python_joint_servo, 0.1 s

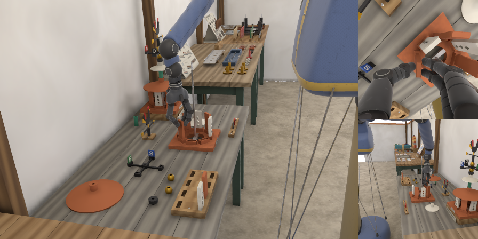R joints 89 43 -124 106 -60 -9 -69, 653 -303 121, -5 -4 -100, -77 -64 7, 12, tips 0 -17 176, 15 17 178, -15 17 178. Torso joints 842. Base. Camera 326 1248 784, 19 -91 -38, -98 -18 -6
arm.servo_j([1.557, 0.753, -2.170, 1.843, -1.047, -0.150, -1.210])
arm.gripper.move(0.012)
arm.move_thumb(0.000, -0.017, 0.176)
arm.move_index(0.015, 0.017, 0.178)
arm.move_middle(-0.015, 0.017, 0.178)
torso.move(0.842)
base.move(0.000, 0.000, 0.000)

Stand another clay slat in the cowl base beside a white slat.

arm.servo_j([1.592, 0.758, -2.173, 1.869, -1.064, -0.135, -1.192])
arm.gripper.move(0.022)
arm.move_thumb(0.000, -0.023, 0.176)
arm.move_index(0.015, 0.022, 0.178)
arm.move_middle(-0.015, 0.022, 0.178)
